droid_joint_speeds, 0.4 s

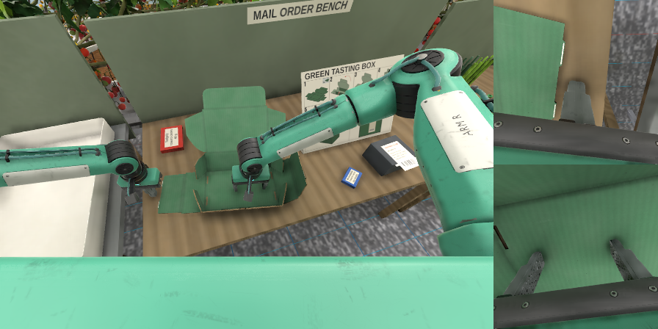R joints 91 14 -122 108 74 -60 95, 463 -11 16, 9 1 -100, -9 100 0, 88. L joints 83 65 -115 119 70 -64 65, 441 327 12, 1 0 -100, -9 100 -1, 0. Torso joints 639. Base. Head 0 55. Camera 124 0 639, 57 0 -82, 0 -100 0

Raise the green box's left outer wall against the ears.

[0.00, 0.00, 0.00, 0.00, 0.00, 0.00, 0.00, 0.19, -0.02, -0.12, 0.04, 0.03, -0.02, -0.05, 0.15, 1.00, -0.001, 0.000, 0.000, 0.000, 0.00, 0.00]
